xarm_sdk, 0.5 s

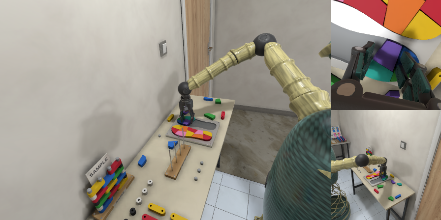R 728 -295 50, -1 -1 -100, 96 27 -1, 55. Base. Camera 209 487 730, 57 -63 -53, -79 -61 -12
arm.set_servo_cartesian([727.6, -294.6, 50.0, -179.4, 0.2, 105.5])
arm.set_gripper_position(417)
base.move(0.0, 0.0, 0.0)

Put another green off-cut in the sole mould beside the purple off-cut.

arm.set_servo_cartesian([700.0, -334.0, 73.7, -179.5, 0.5, 74.2])
